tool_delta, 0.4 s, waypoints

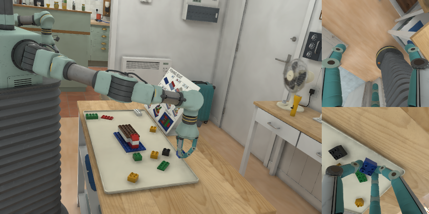R 164 582 1026, 0 100 0, 37 0 -93, 17, tips 0 -40 146, 5 2 147, -5 1 147. L -666 418 1755, 0 100 0, 100 0 7, 142, tips 0 82 147, 71 -41 147, -71 -41 147. Base. Camera 648, 4 35 94, 99 -12 0

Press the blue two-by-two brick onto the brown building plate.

R417347465501500495517t500525492i469483473m532483472 L500500500500500500500 B500500500
